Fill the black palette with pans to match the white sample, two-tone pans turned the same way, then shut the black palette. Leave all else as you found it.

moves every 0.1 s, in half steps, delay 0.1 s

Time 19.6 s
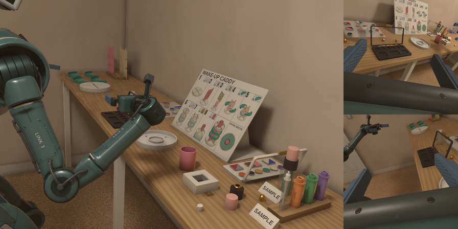C517 R466565511451507587587505549110e439606434 L367569623599507488488493401110e281594568

hold
R503500497500502500500
R506500492498506501500
R516500483496514499500
R526500472493522498500
R536502463491528498500
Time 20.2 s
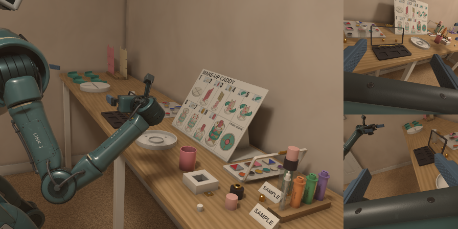C517 R470565507460510591591505540110e438606431 L367569623599507488488493401110e281594568

R542502457489534497500
R543502453487536497500
R545502451487538497500
R545502451489538497500
R545502451489538497500e479498477
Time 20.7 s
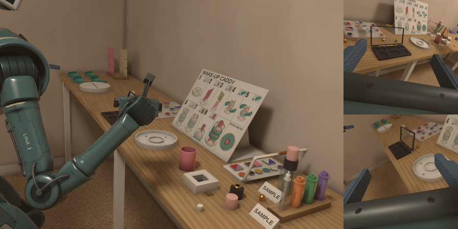C517 R481566495491520598600505508110e432604421 L367569623599507488488493401110e281594568

R547502450487538499500e482498480
R546502448487538499500
R544502449489536497500
R541502452489534497500
R536502457489530499500
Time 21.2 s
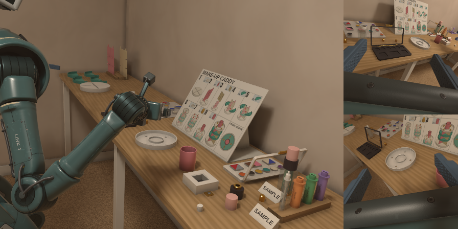C517 R492566482523530593597503475110e428603416 L367569623599507488488493401110e281594568

R530502465491524498500
R522500475495518497500
R514500484498512499500
R508500492498506501500
hold
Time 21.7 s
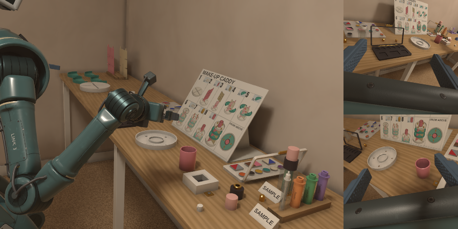C517 R497566476537534587592500461110e427602414 L367569623599507488488493401110e281594568

hold
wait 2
L505502503502500501500
L513506509507498502500
L521512515513496503500
L529516521518494504500
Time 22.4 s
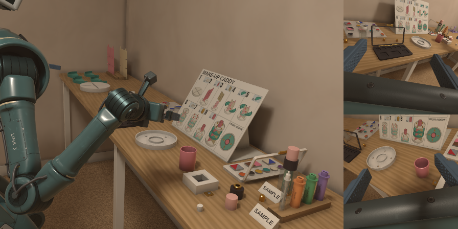C517 R498566476537534587592500461110e427602414 L368570624599508489489496401110e282594570

L538518525524494504500
L546520531531492506500e525508524
L553522535538490509500e528510528
L558520538542490509500e529506531
L563518541548490510500e530504535
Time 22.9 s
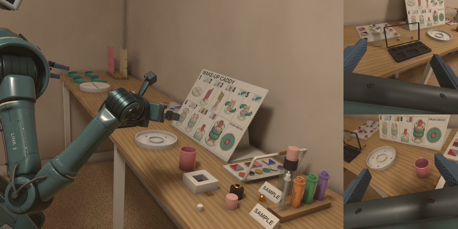C517 R498566476537534587592500461110e427602414 L380575632599515499495522402110e288596576

L568516546557490512500e533500539
L573510547566490513500e536498542
L577500546575492515500
L578490545583492515500
L578478545589492515500
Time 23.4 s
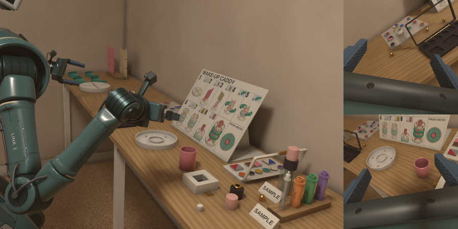C517 R498566476537534586592500461110e427602414 L399577643596521517497571430110e298595587

L579466539596494518500
L579452531604496517500e540478549
L578438520612496517500e538472550
L575426511620498515500e538468548
L574412497628498515500e538462548
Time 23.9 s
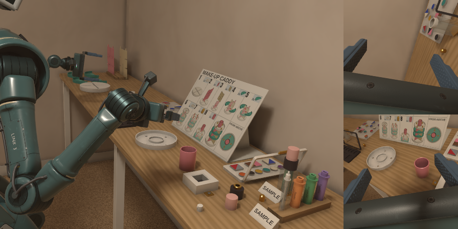C517 R498566476537534586592500461110e427602414 L420565651593508536486598514110e309589600

L568400482635498515500e537456546
L563392464640498514500e535452544
L559394449646498512500e530448542
L552406432648500512500
L545424420650500511500
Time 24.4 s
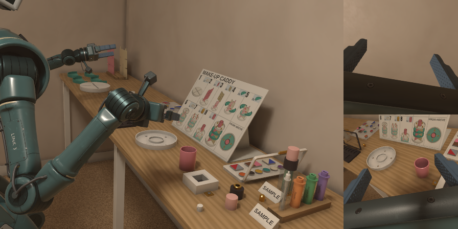C517 R498566476537534586592500461110e427602414 L437539643593475527476516596110e317576612

L536446411650502509500
L530474411647504508500
L523500415643506509500
L515526425637508509500
L505546441633510510500
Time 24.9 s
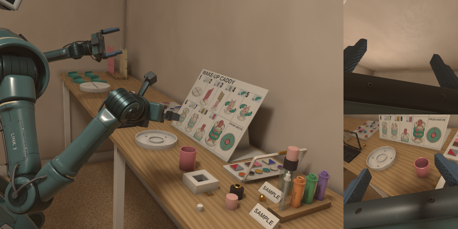C517 R498566476537534587592500461110e427602414 L445531621595473484481409537110e320561618

L496564462625514512500e495446512
L487574481618516516500e492442510
L477582500610518518500e489448507
L469584515600518518500e488460503
L462580529591520521500e488466501
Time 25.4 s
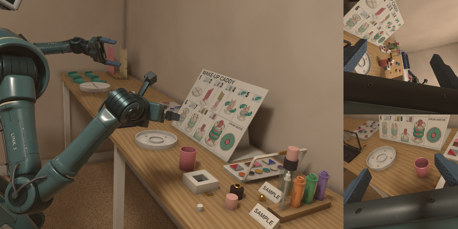C517 R498566476537534587592500461110e427602414 L442549614591516463488423438110e318549620

L459576540582520521500e490468501
L456568545572518522500e490468501
L453558548562516523500e487472499
L453548548552516523500e489480499
L458540544543514520500e489486499
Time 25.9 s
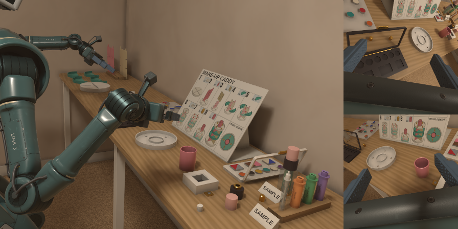C517 R498566476537534587592500461110e427602414 L431567625579555473484476404110e315542620

L463534539536512517500e491488498
L469524531526508514500e493490496
L477516523520506511500e495490497
L487510514
L495504505505500503500
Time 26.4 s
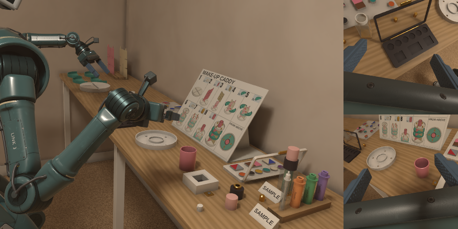C517 R498566476537534587592500461110e427602414 L423574633569570483477499403110e313539619

hold
hold
hold
hold
B500502498
B500504496
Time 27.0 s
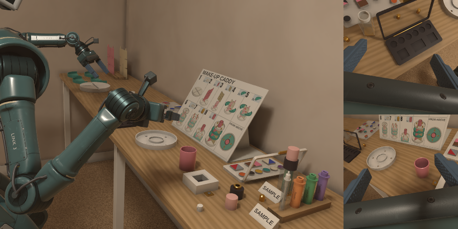C517 R498566476537534586592500461110e427602414 L423574634569571484477500403110e313539620

B501507493
B501510491
L501500502 B502513488
R498500501 B502515486
B502517483
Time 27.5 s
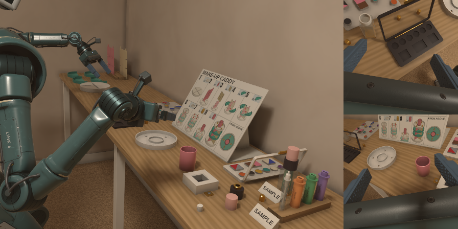C517 R494566476540534585590500457110e421602416 L425574636568571482474500403110e315539626

B502519481
B502521478
R500500500 B503524477
B503526475
B503528473
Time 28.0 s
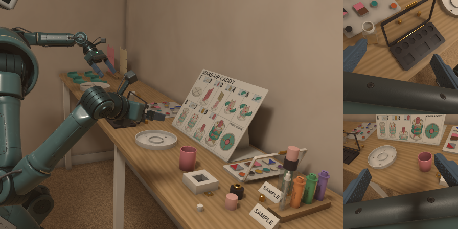C517 R486566475547534582587500450110e409602421 L430574640567571476466500406110e320539639

B503530470
B504532468
B505533467
B505535466
B505536465
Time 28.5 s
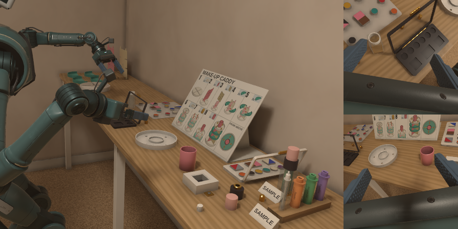C517 R475566475556534576580500441110e392602431 L439574646563571469456500410110e329539657

B505537464
B505538462
B505540461
B505541460
B505541460
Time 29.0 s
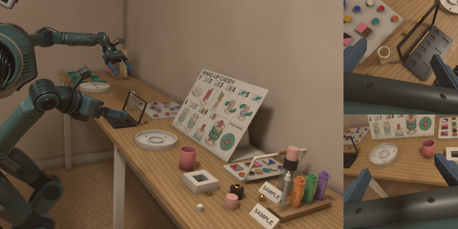C517 R461566476566534567572500430110e373602444 L449574651558571460444500417110e342539677

L500500500 B505541459
B506541459
B506542459
B506542460
B505541460
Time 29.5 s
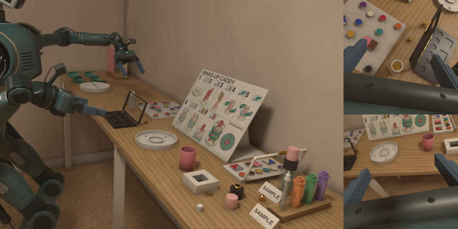C517 R447566481575534557560500420110e355602462 L461574655552571452432500427110e359539697

B505541460
B505540460
B506540460
B505539461
B505538463
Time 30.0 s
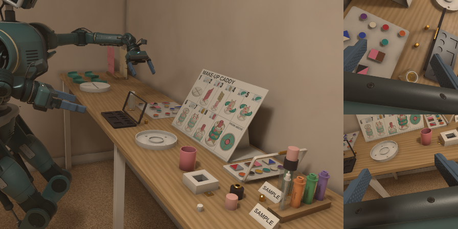C517 R434566486582534545548500412110e340602481 L473574657544571445422500437110e378539713

B505537464
B505536465
B504534466
B504532468
B504531470
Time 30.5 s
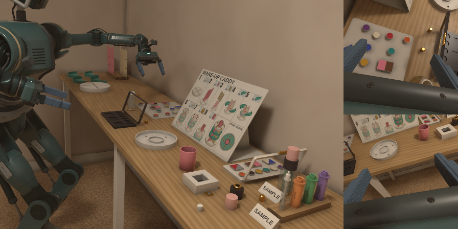C517 R424566493587534535537500407110e330602499 L484574657537571440415500448110e397539725

B504529471
B503527473
B503525475
B502523478
B502521480
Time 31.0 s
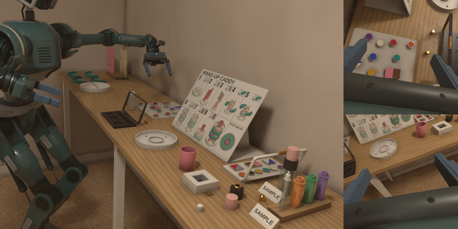C517 R417566499590534526528500404110e324602514 L492574656531571437410500456110e412539732

B502518482
B502516484
B502514487
B501511490
B501508492
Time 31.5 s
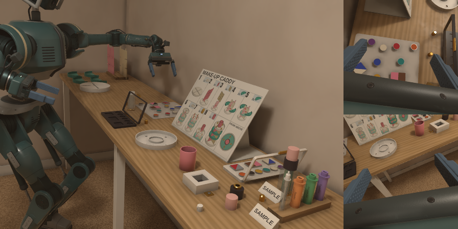C517 R413566502592534521522500403110e321602523 L497574656528571435408500461110e420539736

B500506494
B500504496
hold
hold
hold
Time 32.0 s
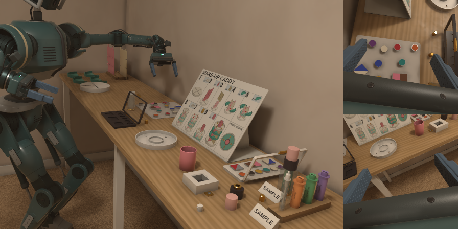C517 R412566503592534520521500402110e320602525 L498574655527571435407500462110e422539737

L497510503502500501460
L491522506507498504460
L484544510514496507460
L478562516521494509468
L470580520528492513500
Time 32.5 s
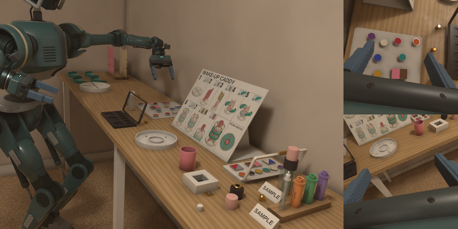C517 R412566503592534520521500402110e320602525 L495582657525578442408500460078e422540737

L467586523531490514500
L465588524531492514500
L467582523529492515500
L472570520524492512500
L479554514519494509500
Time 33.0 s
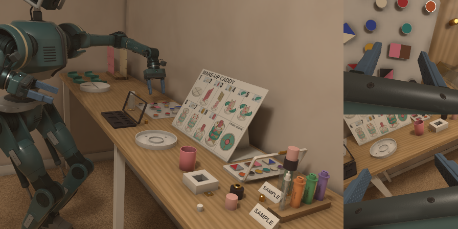C517 R412566503592534520521500402110e320602525 L486604663518592466412500453064e424542735

L484538510512496507500e509496494
L491522506508498506500e507494494
L497508503
hold
hold
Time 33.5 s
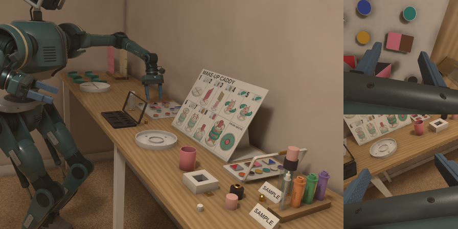C517 R412566503592534520521500402110e320602525 L484609665515595473413500451064e425541734

L506520490
L512538482500498500500
L512544482
L508538490
L503526495
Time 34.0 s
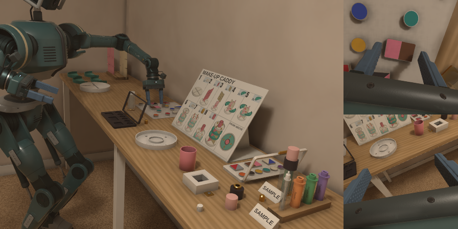C517 R412566503592534520521500402110e320602525 L486617662515595473413500450064e429544730

L502516499
L500506500
hold
hold
L500500500499500498485
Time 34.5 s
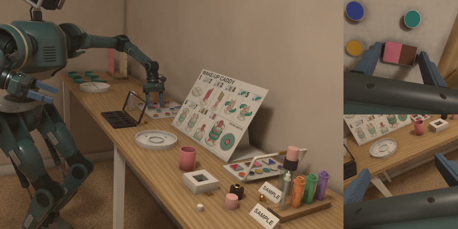C517 R412566503592534520521500402110e320602525 L486619662515595473413500450064e429545730

hold
hold
hold
hold
L500500500500500500496
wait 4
L500492500
L500482500500498500500
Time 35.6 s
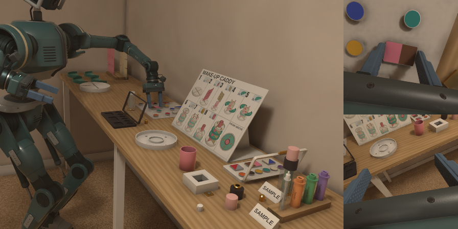C517 R412566503592534520521500402110e320602525 L486619662516595473413500450053e429545730

L500466500500492500500
L498452501500484500500
L493434496500476500500
L488422493500468500500
L482416488500464500500
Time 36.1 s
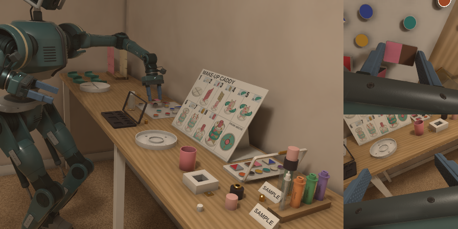C517 R412566503592534520521500402110e320602525 L485605661521595476423500437053e427541733

L474416480501462502500
L465422470501462502500e508468490
L457432458500462500500e512464484
L450448447500462500500e520470476
L445462440500462500500
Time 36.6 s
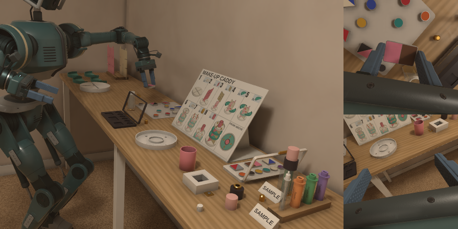C517 R412566503592534520521500402110e320602525 L475586653527595484448500414053e429533730

L443472435500460500500
L442482433500460500500
L440492431498462501500
L438500432498462501500
L441512433500460500500
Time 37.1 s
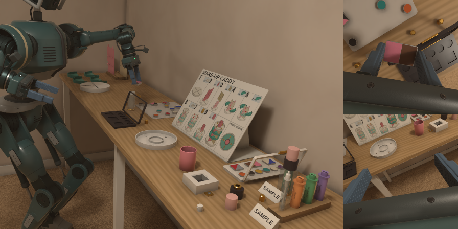C517 R412566503592534520521500402110e320602525 L459582636531595494480500402053e439528714

L442522433500460500500e540488404
L447538436498460501500e535498406
L453548440498462501500
L460560444498462501500
L465566447500462500500
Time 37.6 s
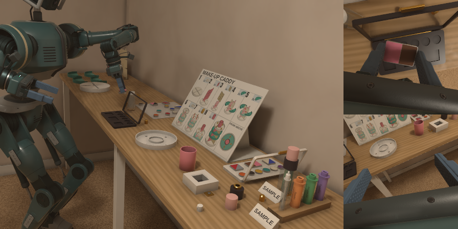C517 R412566503592534520521500402110e320602525 L446593620531595505515500401053e448529689

L470568452500462500500
L473564455500464500500
L478556465498470501500
L482544472498478501500
L488530480500486500500
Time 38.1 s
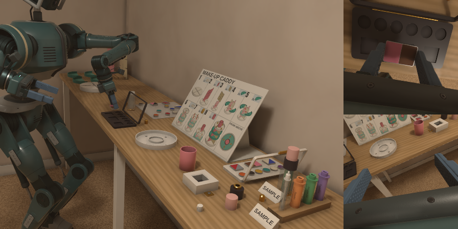C517 R412566503592534520521500402110e320602525 L439608609528595514543500410053e449539671

L492518488500490500500
hold
L499502498
hold
hold
L503514503500502500500
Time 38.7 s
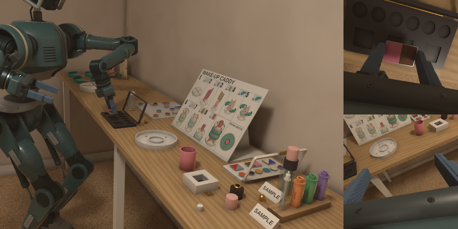C517 R412566503592534520521500402110e320602525 L439610607527595515547500412053e449541668

L506526507
L508530508500502500500
L505524505498502501500
L503520503
L501514502
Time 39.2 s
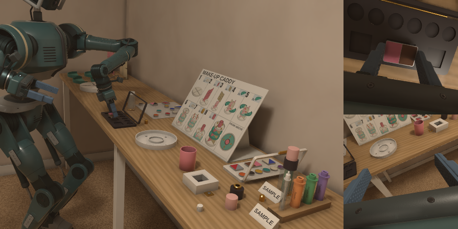C517 R412566503592534520521500402110e320602525 L440616608527595514546500411053e449545670

L500512500
L500510500e499500496
L500508500e499498498
L500504500500500500510e499500498
L500502500500500500506e500502500
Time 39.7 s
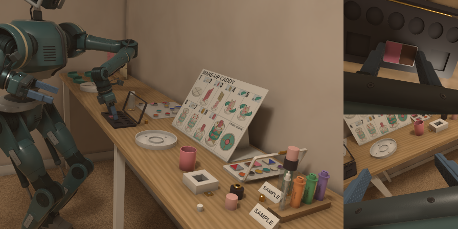C517 R412566503592534520521500402110e320602526 L440619609527595514546500411053e449545670

L500500500e500500500
Le500500500
hold
hold
hold
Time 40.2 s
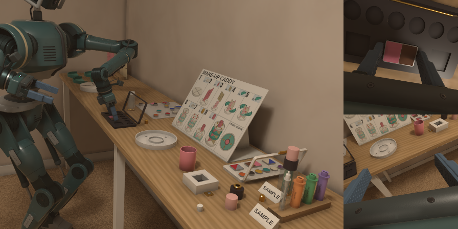C517 R412566503592534520521500402110e320602525 L440619609527595514546500411059e449545670

L500492500
L500482500500500500487
L501464502502496499500
L503448505502492499500
L512428513501486498500
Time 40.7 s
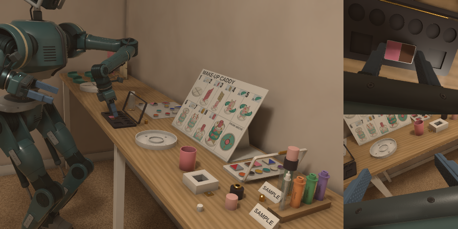C517 R412566503592534520521500402110e320602525 L440612609527595515548500412046e449542670

L521416523501484498500
L530410533501482498500
L538412541501480498500
L550420549501478498500e493450552
L560430554503478497500
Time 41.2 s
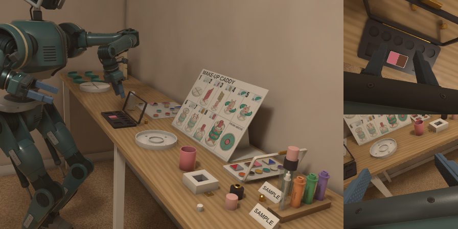C517 R412566503592534520521500402110e320602525 L449590618527594520562500422046e449530681

L570448560503480497500
L577466564503480497500
L583488569503480497500
L585504568503480497500
L582520565503480497500
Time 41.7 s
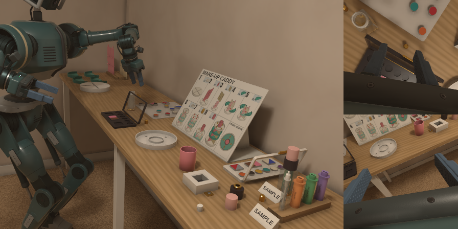C517 R412566503592534520521500402110e320602525 L469583635524593527575500434046e446527694

L581532563503478497500
L579540562503478497500
L577544562503480497500
L575548563503480497500
L574548561503480497500
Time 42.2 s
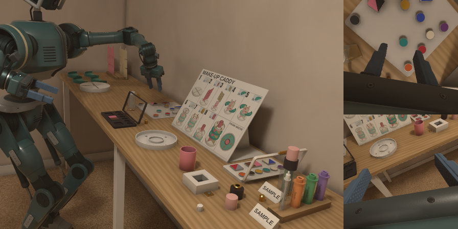C517 R412566503592534520521500402110e320602525 L490593651520592534587500450046e446533699

L576548560503480497500
L576544558503480497500
L573544557503482497500
L566540553504482499500
L556534545504486499500
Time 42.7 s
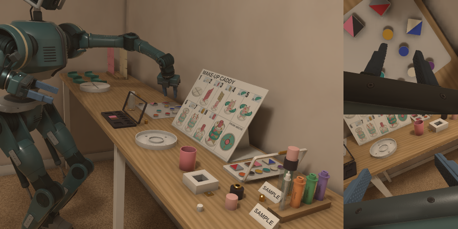C517 R412566503592534520521500402110e320602525 L509605666514590540594501466046e448540695

L546526533501488498500
L531518523501492498500
L520512511
L507506504
L502502501
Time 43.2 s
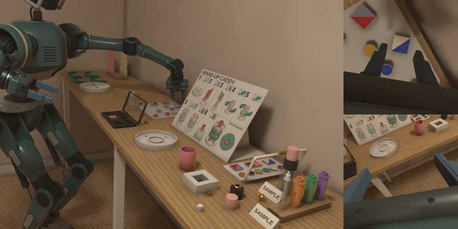C517 R412566503592534520521500402110e320602525 L517610671512590542596500472046e449544689

hold
hold
L503516510
L508534521
L506542523
L504536514500502500500
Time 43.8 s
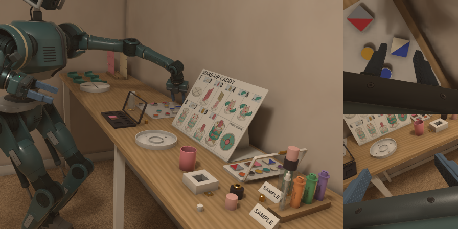C517 R412566503592534520521500402110e320602525 L518614674512590542596500472046e448547689

L502524506
L501516502
hold
hold
L500500500500500500485
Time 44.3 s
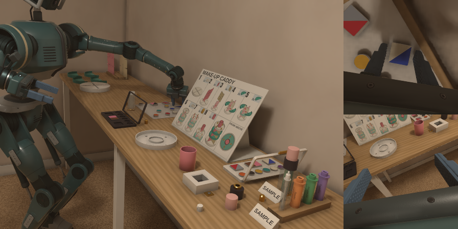C517 R412566503592534520521500402110e320602525 L518619675513590542596500471046e448549689

hold
hold
hold
hold
hold
L500490500
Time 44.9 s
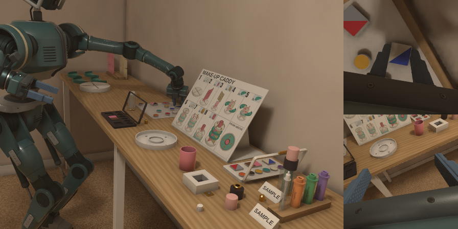C517 R412566503592534520521500402110e320602525 L518619676513590542596500471035e448549689

L499480498500502500500
L499470498500512500500
L495466495500526500500
L487462489500538500500e488460555
L474460482500548500500
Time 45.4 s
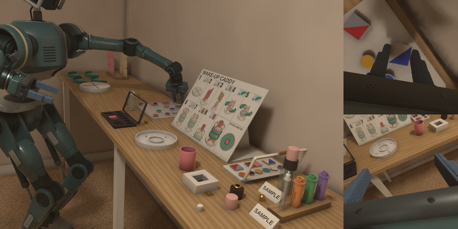C517 R412566503592534520521500402110e320602525 L517611674520590539590500456035e447543696

L465462476501556502500
L457466472501560502500
L454470469498560501500
L452470467498560501500
L449472466501560502500
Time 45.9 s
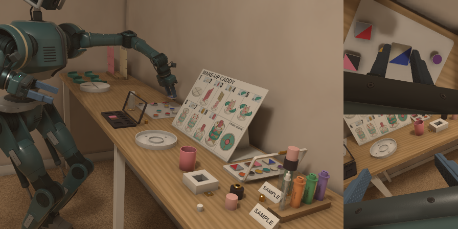C517 R412566503592534520521500402110e320602525 L506602667537590524555499417035e441536713

L449474466501560502500
L451474466500558500500
L449474466500558500500e473486538
L449472464501560502500e473484536
L447472467501560502500
